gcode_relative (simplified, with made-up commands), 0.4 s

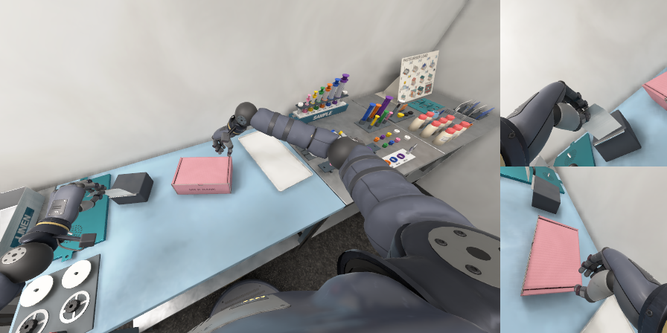R 625 -87 1017, -2 -2 -100, 72 69 -3, 25, tips 15 27 125, 21 67 126, 4 67 126, -12 67 122, -28 69 109. L 549 330 1052, 70 -14 -70, -69 15 -71, 0, tips 16 -40 123, 21 -51 125, 4 -51 126, -12 -48 121, -28 -49 109. Base. Head -19 50. Camera 123 -25 1507, 61 -21 -76, -33 -94 0

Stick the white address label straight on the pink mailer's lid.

T1 G91 G1 X-1.3 Y0.2 Z-0.1 A0.0 B0.0 C0.0 S24.9
T2 G91 G1 X19.0 Y-89.0 Z5.1 A0.3 B-2.3 C-1.5 S0.0
